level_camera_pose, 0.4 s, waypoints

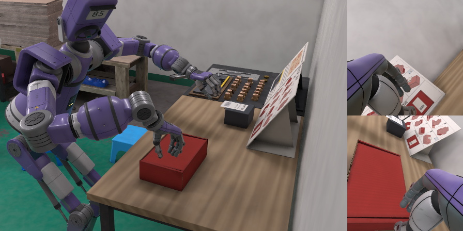R -3 623 1023, 0 100 0, 79 0 61, 26, tips 15 26 125, 21 67 125, 4 67 126, -13 68 122. L 193 611 1495, 53 76 -39, -48 64 60, 26, tips 15 -26 124, 21 -67 126, 4 -68 125, -12 -68 122. Base. Camera 764, 2 43 90, 100 -4 0
R499656506500600500579500561026t500500500i500500500m500500500r500500500 L548653624553576461452564560026t500500500i500500500m500500500r500500500 B500500500

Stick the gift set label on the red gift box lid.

R500655501500600500572500570026 L551655634561569461449571548026
